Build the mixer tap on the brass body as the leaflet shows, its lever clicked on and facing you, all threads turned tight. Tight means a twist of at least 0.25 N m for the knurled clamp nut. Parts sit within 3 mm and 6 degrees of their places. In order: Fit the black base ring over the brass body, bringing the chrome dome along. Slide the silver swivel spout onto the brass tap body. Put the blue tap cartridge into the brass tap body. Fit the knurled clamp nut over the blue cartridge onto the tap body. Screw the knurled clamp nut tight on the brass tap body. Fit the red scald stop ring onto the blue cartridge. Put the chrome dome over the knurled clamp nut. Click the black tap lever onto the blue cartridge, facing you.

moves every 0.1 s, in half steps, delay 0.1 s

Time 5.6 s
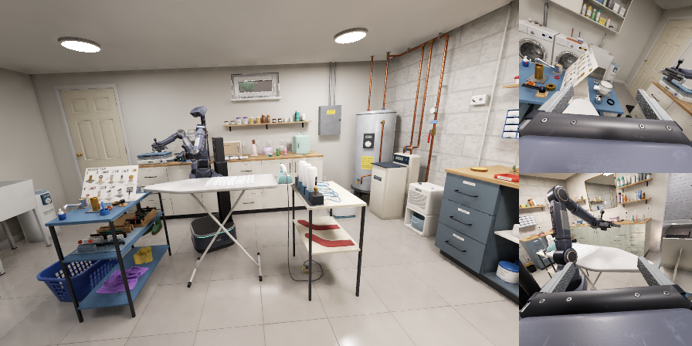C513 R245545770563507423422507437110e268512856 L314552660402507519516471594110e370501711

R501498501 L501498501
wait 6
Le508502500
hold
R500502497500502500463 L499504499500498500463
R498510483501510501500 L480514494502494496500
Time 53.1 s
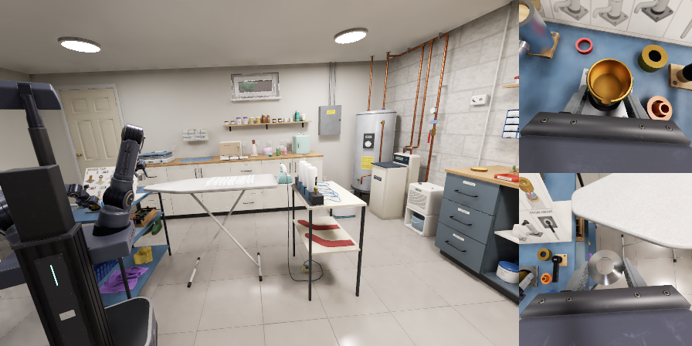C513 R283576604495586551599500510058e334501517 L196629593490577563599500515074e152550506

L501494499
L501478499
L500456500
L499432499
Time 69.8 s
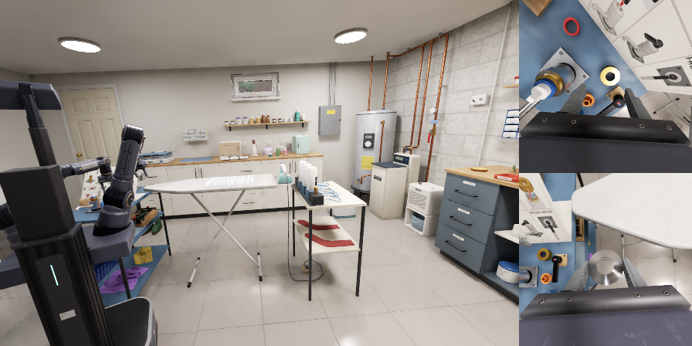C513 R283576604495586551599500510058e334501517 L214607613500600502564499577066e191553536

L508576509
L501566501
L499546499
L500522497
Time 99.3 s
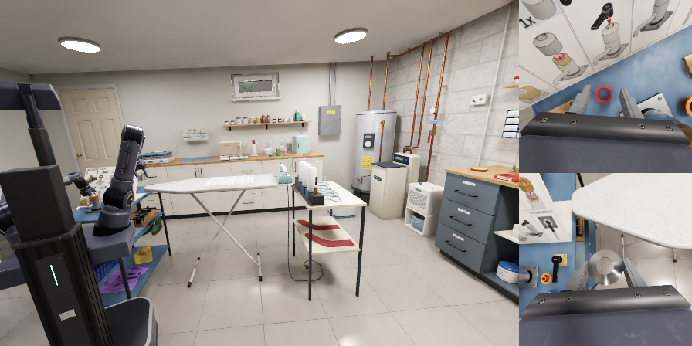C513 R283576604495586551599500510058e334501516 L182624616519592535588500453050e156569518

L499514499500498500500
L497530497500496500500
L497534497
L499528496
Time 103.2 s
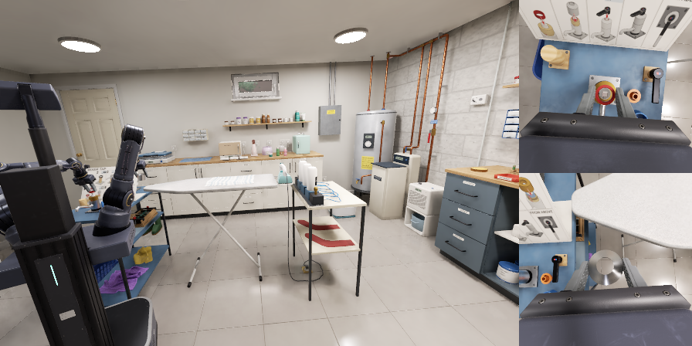C513 R283576604495586551599500510058e334501517 L197597593497592540600500507034e157539503

L500522497
L500518497e493516504
L501516499
L501510499
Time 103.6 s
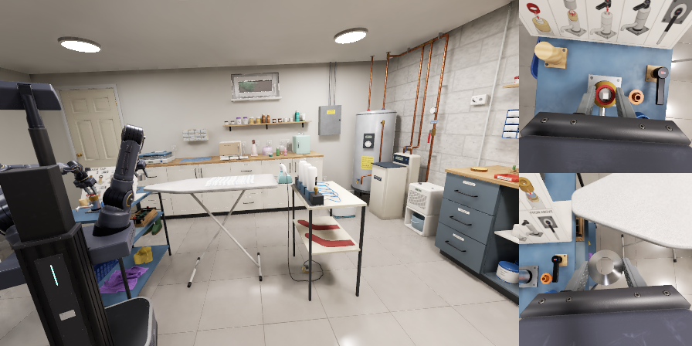C513 R283576604495586551599500510058e334501517 L197602593497592540600500506034e156541504

hold
hold
L500500497500500500516
hold
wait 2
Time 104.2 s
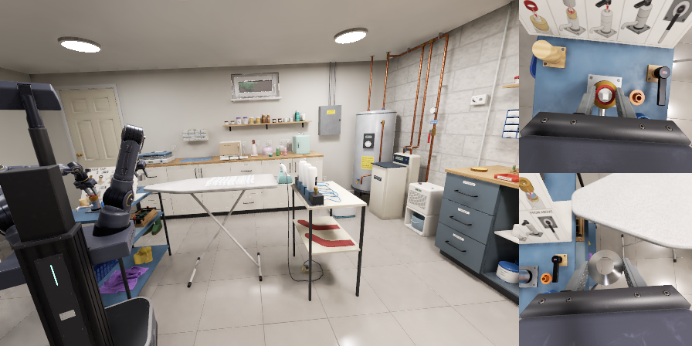C513 R283576604495586551599500510058e334501516 L197603593497591540600500507034e156542504

hold
hold
R490500495500498500500 L499486493
R472502494501494501500 L495466486
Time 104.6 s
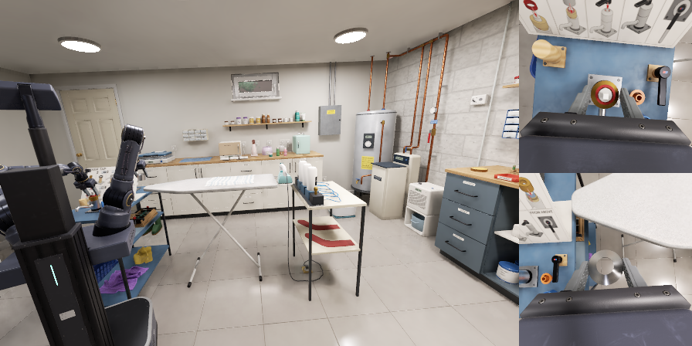C513 R283576604495586551599500510058e334501517 L197604593497592540600500507050e156542504

R445504491503486500500 L481454471501494499500
R420506488504480502500 L462454456503482500500
R401506486504476502500 L439468445504470502500
R392508484503474503500 L427480437506464503500
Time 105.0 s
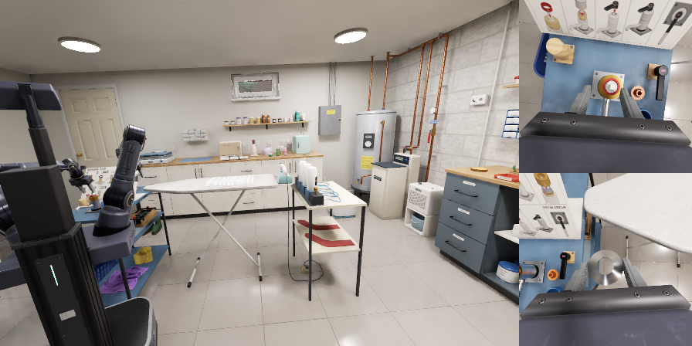C513 R273577603490585552598500519058e333502522 L192596588495591541599500512050e154537497

R387510483503474503500 L420490433506462503500e491466421
R390510483506474503500 L420492433506462503500e495470422
R387510483506472503500 L417494430504460502500e501468422
R390508483506472503500 L418492431504462502500e511468427
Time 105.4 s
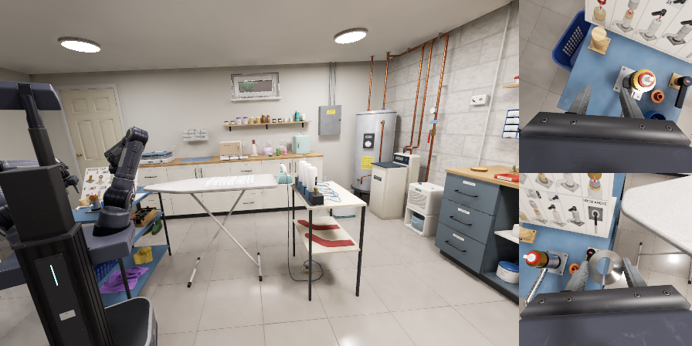C513 R249580600479583551593501537058e328505536 L176593575482589542592501538050e153529480

R389510481504472504500 L423492436504464502500e515470431
R392510481504474504500 L431494441506468503500e517474442
R390510483504474502500 L445494453503474503500
R390508483504472502500 L463496466501482501500
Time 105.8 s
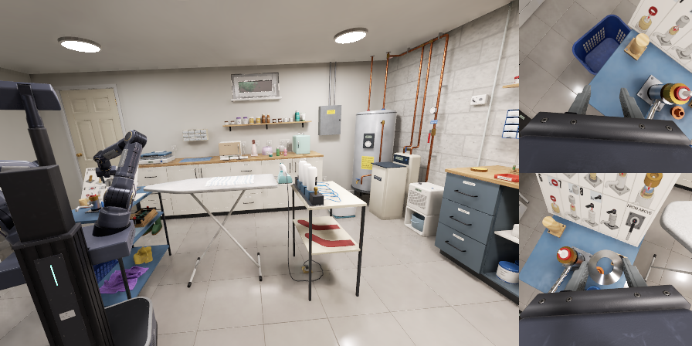C513 R226582597468581548584501555058e317509549 L159592561471587539579499561050e156522466

R392510481504472504500 L478498480501490501500
R399510483504474504500
R421514486503480503500
R448524491503486503500
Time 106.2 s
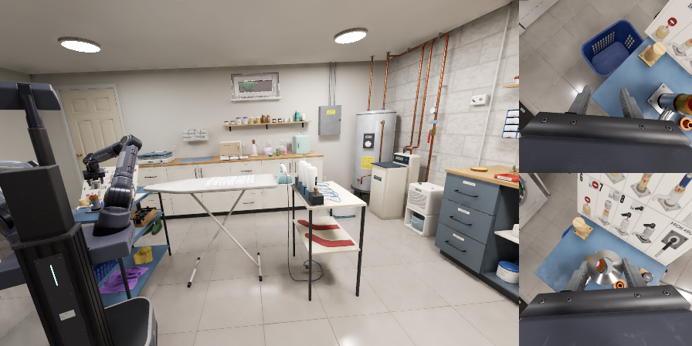C513 R203585593458580543572500570058e303516558 L154592557467587537574499568050e158520461

R479524495
R494512497
R501500499500500500500
hold
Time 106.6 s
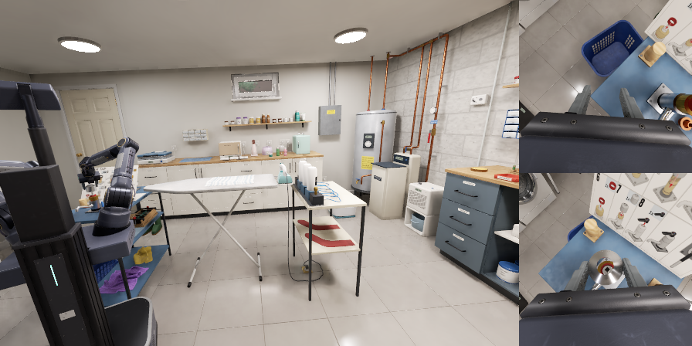C513 R195589592454579541567500574058e297519560 L154592557467587537574499568050e158520461

hold
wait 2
R504498499 L504498499
hold
R503498500
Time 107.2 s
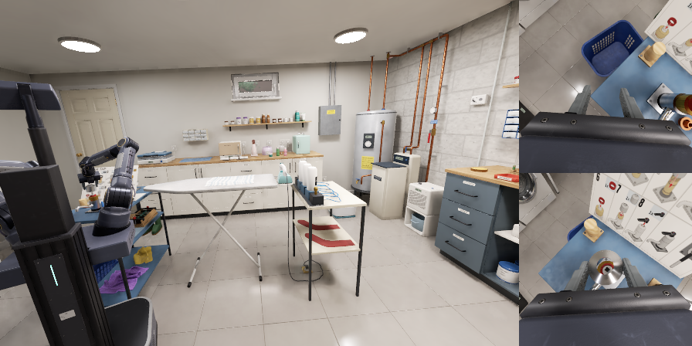C513 R196589592455579541567500574058e297519560 L154592557467587537574499568050e158520461

hold
hold
R503510500
R503522500
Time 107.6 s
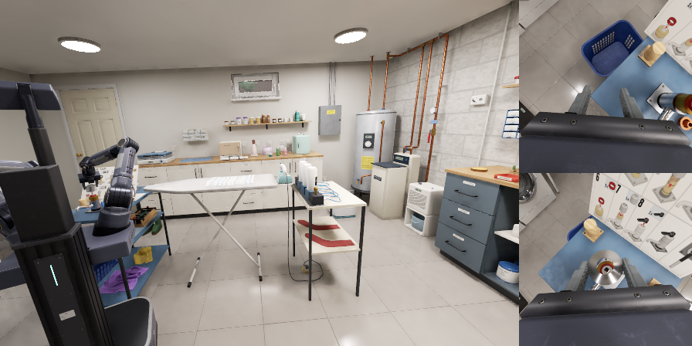C513 R196589593454579541567500574058e297519561 L154592557467587537574499568050e158520461

R503532500
R501532499
R501528499
R501524499
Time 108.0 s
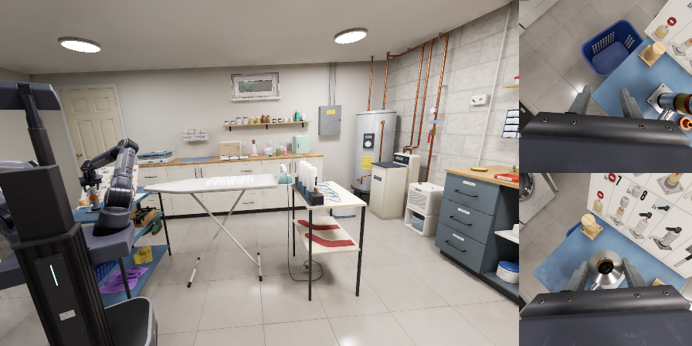C513 R196596593455579541567500574058e295521562 L154592557467587537574499568050e158520461

R501522499
R501522499
R501526499
R503530500
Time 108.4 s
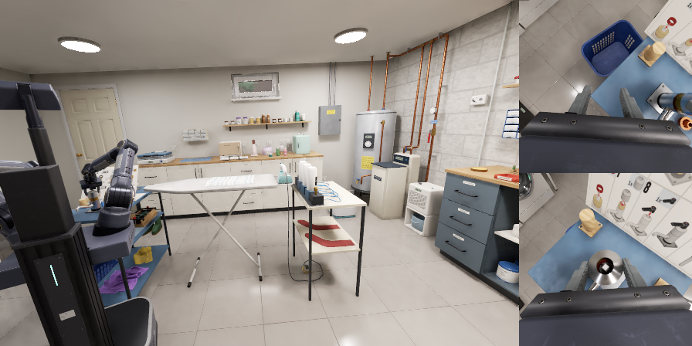C513 R196601593455579541567500574058e294522563 L154592557467587537574499568050e158520461

R503528500
R503518500
R501510499
hold
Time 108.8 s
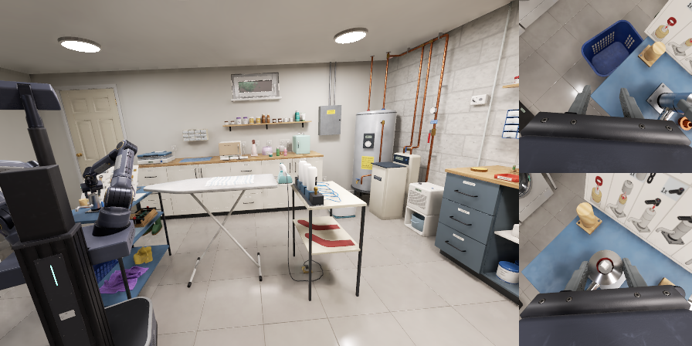C513 R196606593454579541567500574058e292523564 L154592557467587537574499568050e158520461

hold
R501498499500500500500
hold
hold
hold
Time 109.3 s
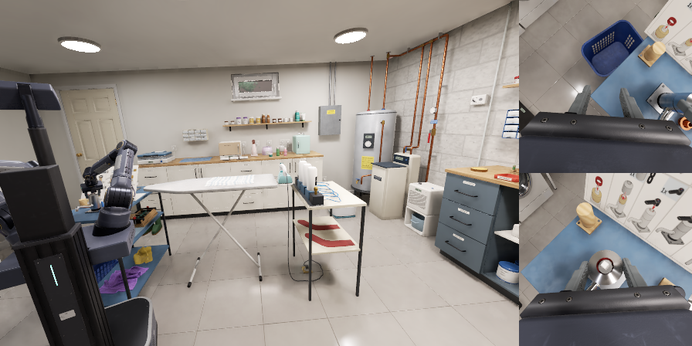C513 R196606593455579542567500574058e292523564 L154592557467587537574499568050e158520461

R501498499500500500516
hold
hold
hold
hold
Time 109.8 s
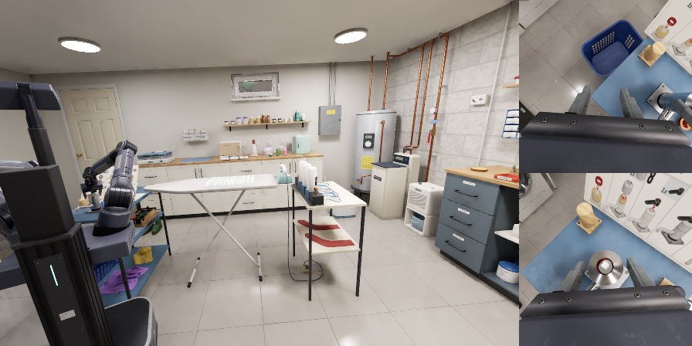C513 R196606593455579542567500574074e292523564 L154592557467587537574499568050e158520461

R503482500
R504460499
R506430500
R508408503500500500473
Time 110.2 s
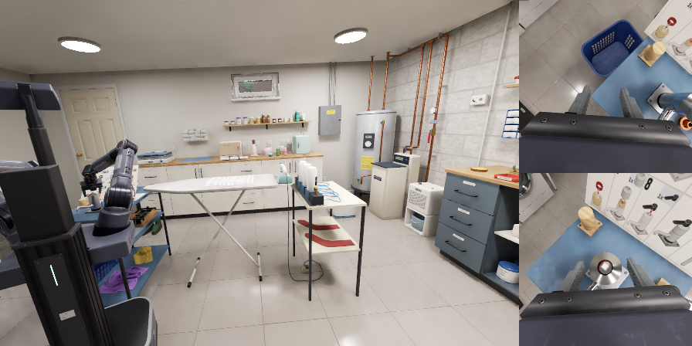C513 R196600593455579542567500574074e293522563 L154592557467587537574499568050e158520461

R524418511497508500500
R542450518496518498500
R557490528494528497500
R563522531493534496500
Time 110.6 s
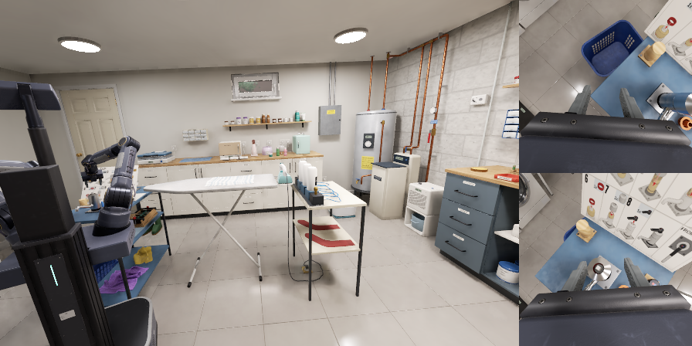C513 R202586596458580544573501568057e300517559 L154592557467587537574499568050e158520461

R570548536492536494500
R575560536492538494500
R580568538492538494500
R575564536493536496500
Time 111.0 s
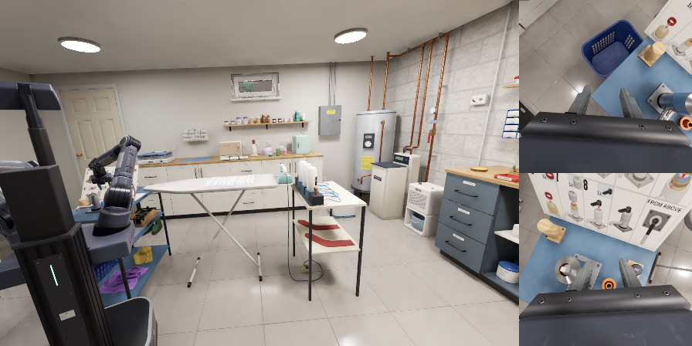C513 R218599604476584548590501543047e302517559 L154592557467587537574499568050e158520461

R575564533493536496500 L501498499
R568560532493534496500
R550554521494526497500
R528546512496514498500
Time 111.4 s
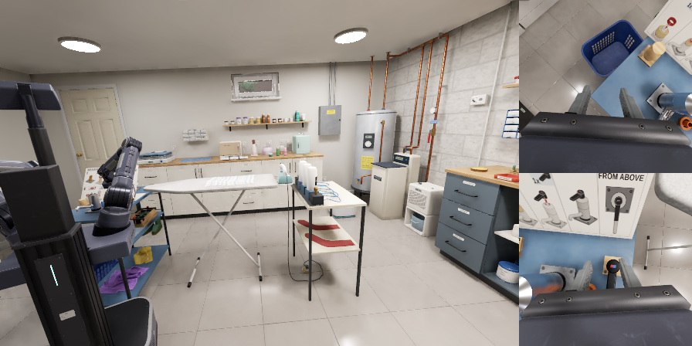C513 R231610610489587548597500523047e302519561 L154592557467587537574499568050e158520461

R511528503 L501498499
R506510500
hold
hold
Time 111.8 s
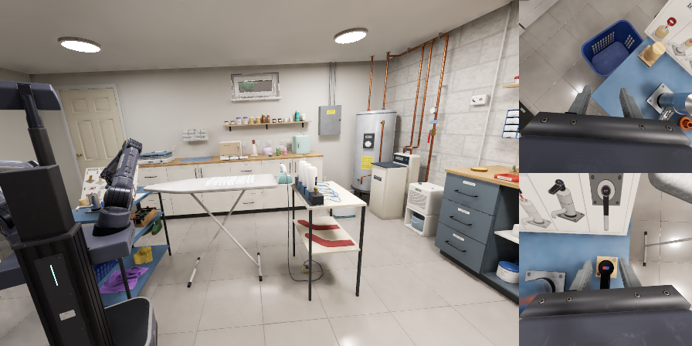C513 R233615611491588547598500519047e301521563 L154592557467587537574499568050e158520461

hold
hold
hold
R499498499
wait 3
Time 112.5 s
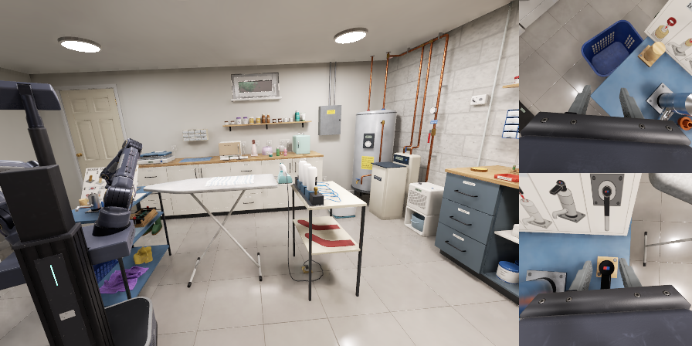C513 R233615611491588547598500519047e301521563 L154592557467587537574499568050e158520461

R504518499
R504536499
R503542500
R501536499
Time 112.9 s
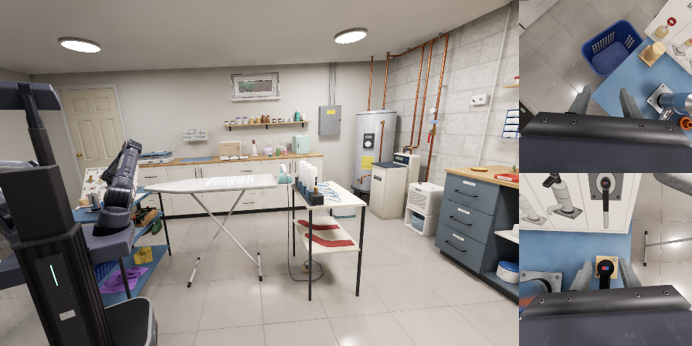C513 R233620611491588547598500519047e300522564 L154592557467587537574499568050e158520461

R501520499
R501506499
hold
R501498499500500500460
R501498499500500500460
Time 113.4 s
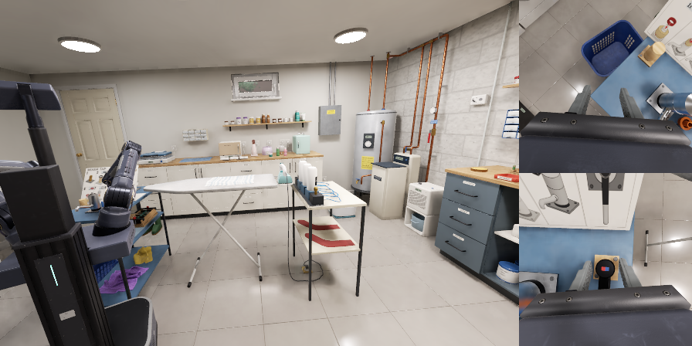C513 R233624611491588547598500519047e298524566 L154592557467587537574499568050e158520461

R501498499500500500460
hold
hold
R501498499500500500465
hold
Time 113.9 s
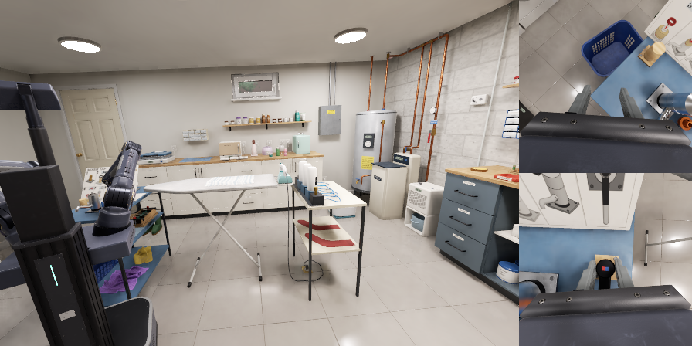C513 R233624611491588547598500519031e298524566 L154592557467587537574499568050e158520461

hold
R501494499
R501476499
R500454497
R487434493
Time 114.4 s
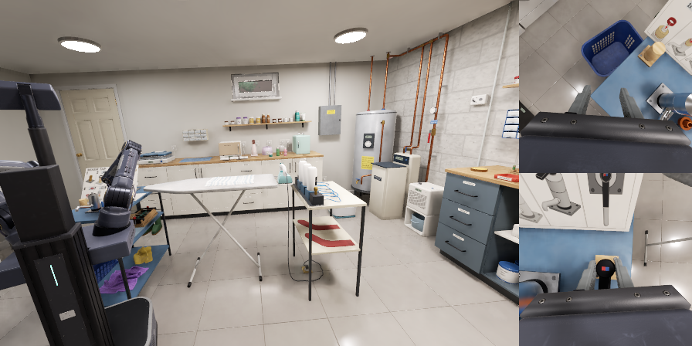C513 R233621611491588547598500519031e298523565 L154592557467587537574499568050e158520461

R472422485
R450422473499500499500
R433434464497502500500
R425442461496502501500
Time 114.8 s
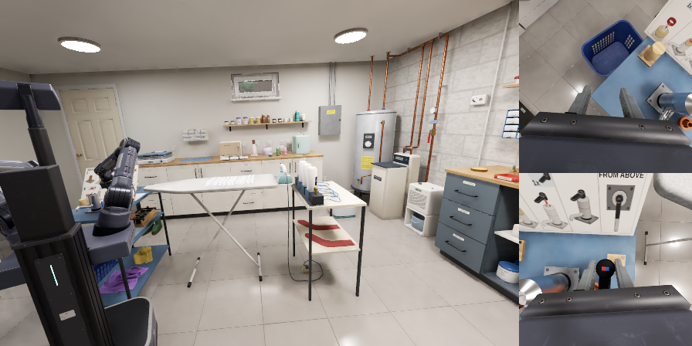C513 R225606607491588546598500519031e299519561 L154592557467587537574499568050e158520461

R422442458496500501500
R422442458496498498500
R423446460496500498500
R428458461
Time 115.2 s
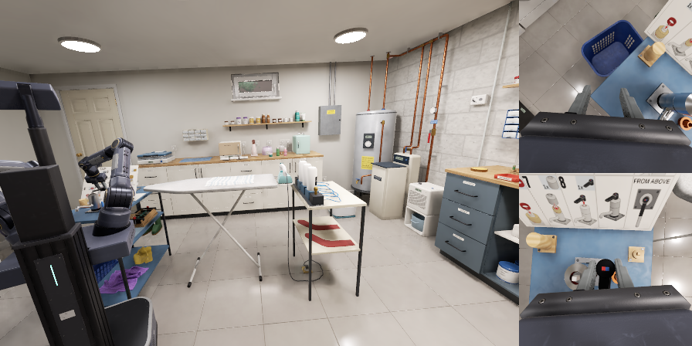C513 R209594599492590543598500519031e289519559 L154592557467587537574499568050e158520461

R433474464496500501500
R460502478
R482520490
R497520497
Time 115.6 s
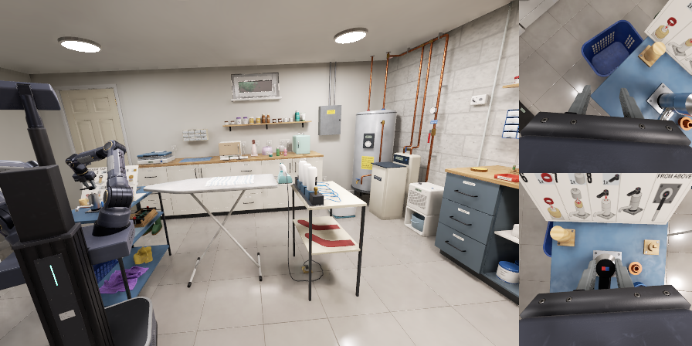C513 R197591593492591541598500519031e278522557 L154592557467587537574499568050e158520461

hold
hold
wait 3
R506498500
hold
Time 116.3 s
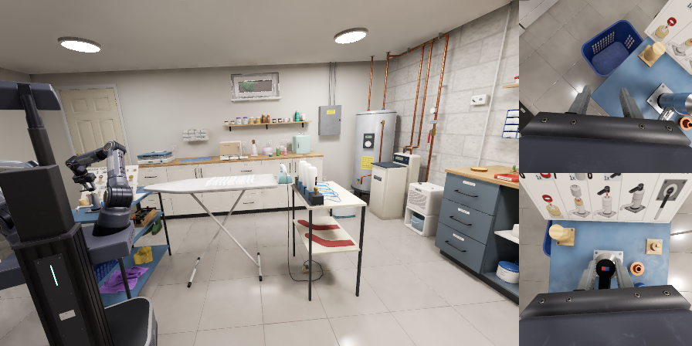C513 R196593593491591541598501519031e277523557 L154592557467587537574499568050e158520461

hold
hold
R501508499
R499518499501502501500
R500522500
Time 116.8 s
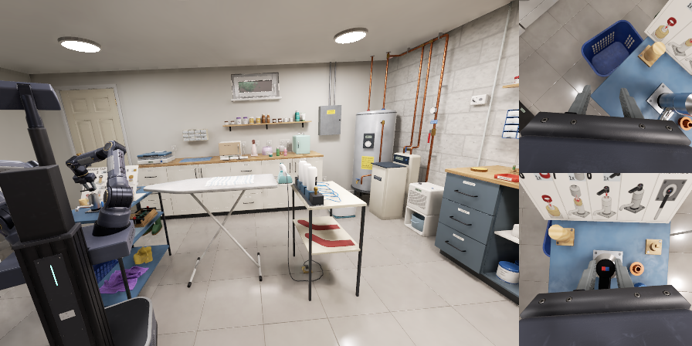C513 R197595593491591542598501519031e277523558 L154592557467587537574499568050e158520461

R501518499
R501526499
R503522500
R501526499
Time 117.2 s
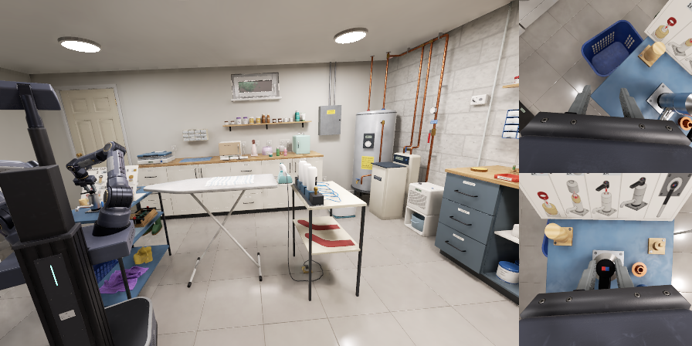C513 R196598593491590543598501518031e276524558 L154591557467587537574499568050e158520462

R501534499
R501534499
hold
hold
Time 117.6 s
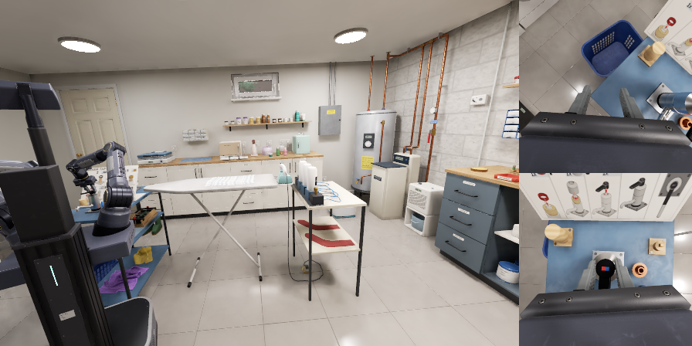C513 R196598593491589544598501518032e276524558 L154591557467587537574499568050e157520462

hold
R501508499
R501496499
R501494499
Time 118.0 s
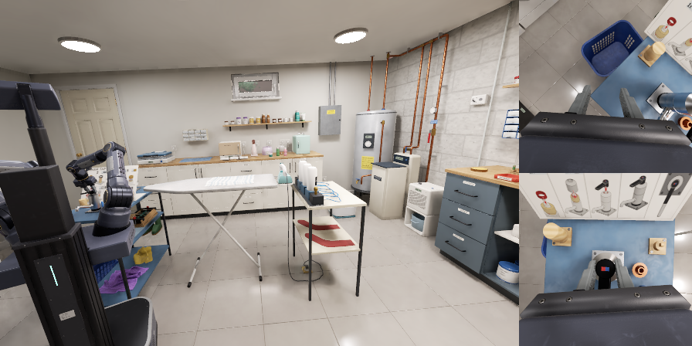C513 R196599593492590543598501518031e276524558 L154592557467587537574499568050e157520462

hold
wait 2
R501498499500500500500
hold
hold
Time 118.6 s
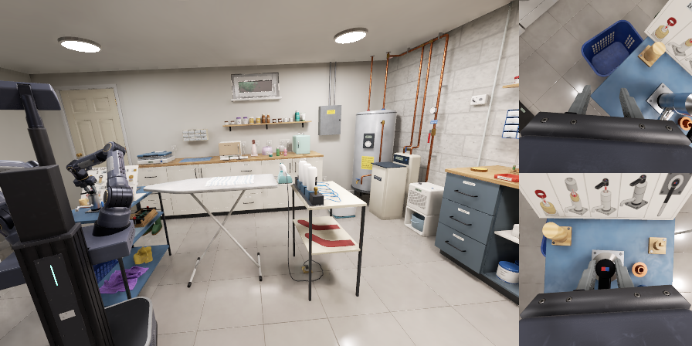C513 R196599593492590543598500518031e276524558 L154592557467587537574499568050e158520461

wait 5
R501498499500500500515
hold
hold
hold
hold
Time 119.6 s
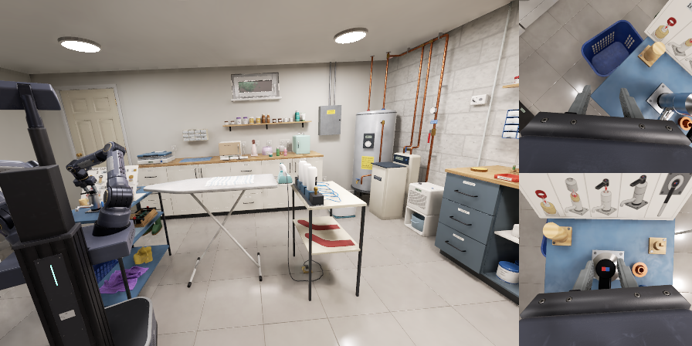C513 R196599593492590543598500518046e276524558 L154592557467587537574499568050e158520461

R504500499
R504500499500500500534
R506484495500498500500
R510462488500496503500
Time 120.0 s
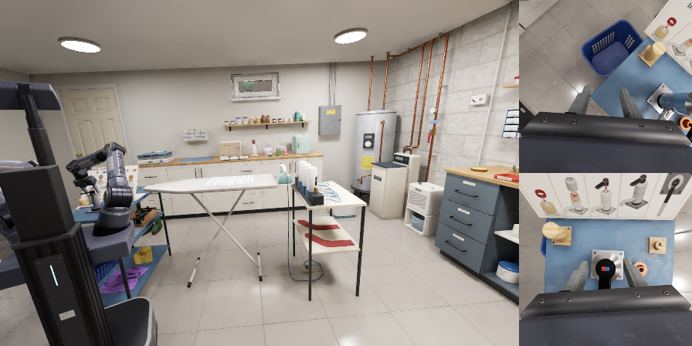C513 R196599593492590542598500518067e276524558 L154592557467587537574499568050e158520461

R518450481503486503500
R526452478506474503500
R530454477507466504500
R535456476507464504500
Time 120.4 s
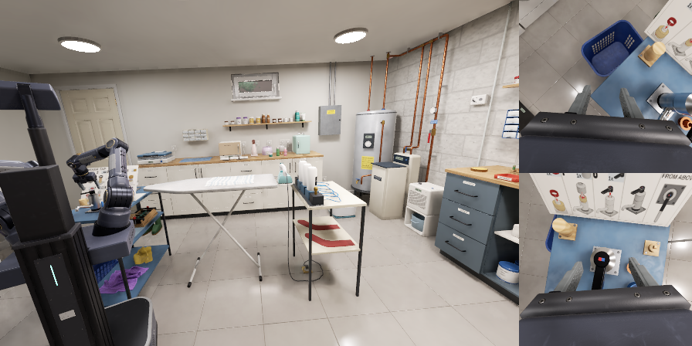C513 R200590589484589543595502531080e283519556 L154592557467587537574499568050e158520461

R536458474508462503500
R536456471508462503500
R536456471507462504500
R536458471507462504500
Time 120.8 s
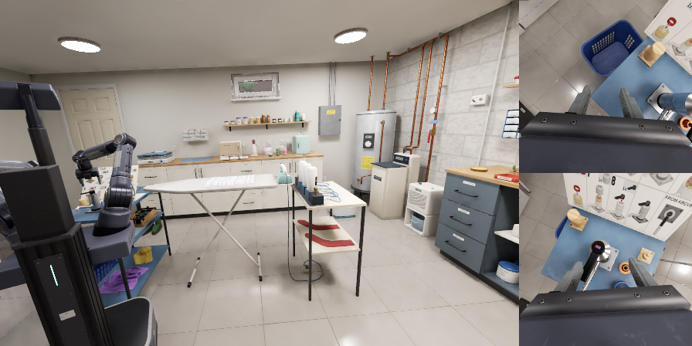C513 R207581584470586542583501556080e298512553 L154592557467587537574499568050e158520461

R533460474507464504500
R529464475507468504500
R525472479506476503500
R517480486504484502500
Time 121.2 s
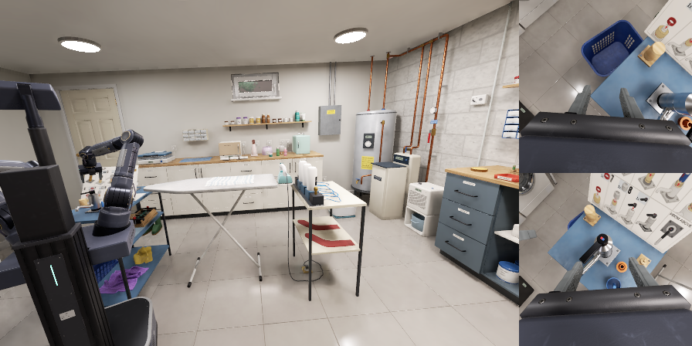C513 R213573578458582538567500575080e313508547 L154592557467587537574499568050e158520461

R509488492501492501500
R504496496500496500500
hold
hold
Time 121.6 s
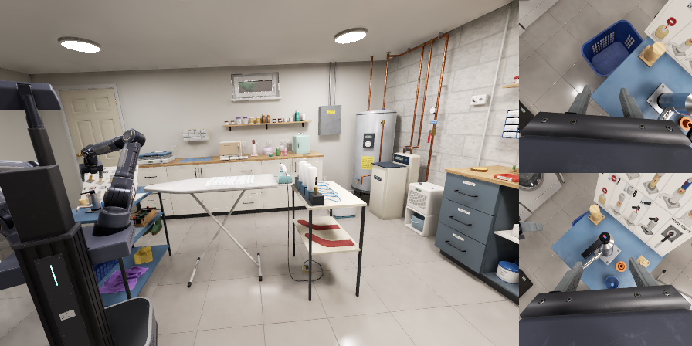C513 R215571577455582536562499578080e317507545 L154592557467587537574499568050e158520462

hold
hold
hold
hold
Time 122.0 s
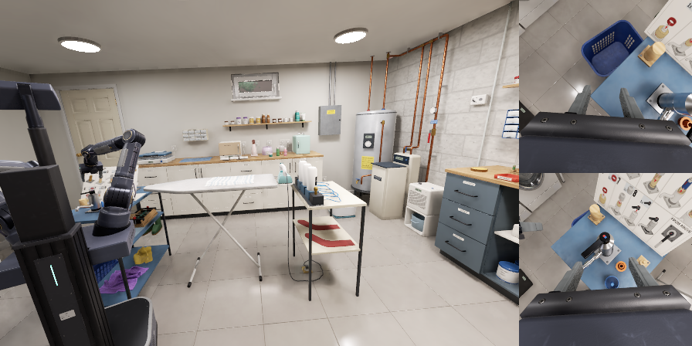C513 R215571577455582536562499578080e317507545 L154592557467587537574499568050e158520462

hold
hold
hold
hold
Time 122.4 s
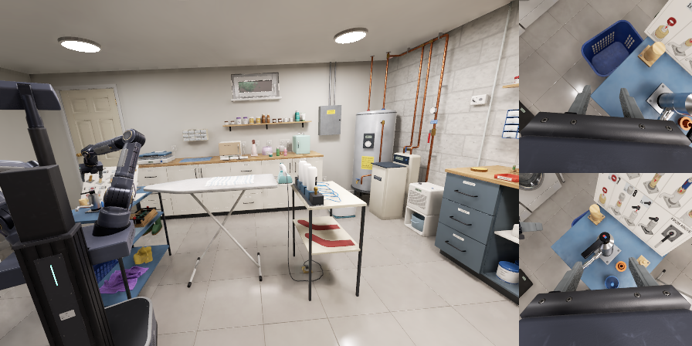C513 R215571577455582536562499578080e317507545 L154592557467587537574499568050e158520461

done
